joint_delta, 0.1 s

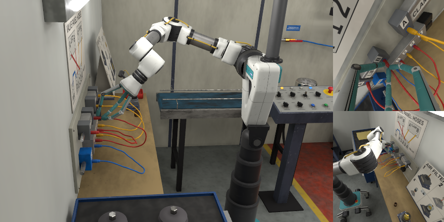R joints 109 15 -100 92 -114 65 71, 655 123 1107, 67 18 -72, -70 -19 -69, 9, tips 0 -18 199, 4 6 197, -6 4 197. Torso joints 387. Base. Camera 427 1265 1656, -2 -91 -41, -100 0 4

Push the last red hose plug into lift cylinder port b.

R499501499508489501512507t500500500i485487493m517491492 B500500500
